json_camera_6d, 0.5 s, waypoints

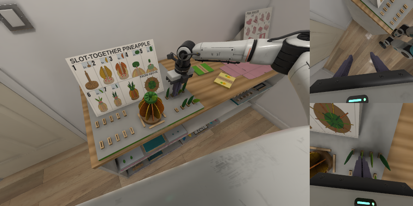R 118 -56 644, -3 59 81, 88 -37 29, 2. L -553 45 218, 0 62 79, 96 23 -18, 70. Base. Head -18 52. Camera 532, 0 -62 -79
{"right": {"position": [0.118, -0.056, 0.644], "rotation": [-0.471, -0.722, 0.507, 0.882, -0.368, 0.294], "gripper": 0.002}, "left": {"position": [-0.553, 0.045, 0.218], "rotation": [0.287, -0.753, 0.592, 0.958, 0.227, -0.176], "gripper": 0.070}, "base": [0.000, 0.000, 0.000], "head": [-0.314, 0.906]}

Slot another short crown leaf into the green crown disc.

{"right": {"position": [0.100, -0.110, 0.546], "rotation": [-0.681, -0.597, 0.423, 0.732, -0.537, 0.419], "gripper": 0.000}, "left": {"position": [-0.553, 0.045, 0.218], "rotation": [0.287, -0.753, 0.592, 0.958, 0.227, -0.176], "gripper": 0.070}, "base": [0.000, 0.000, 0.000], "head": [-0.314, 0.906]}
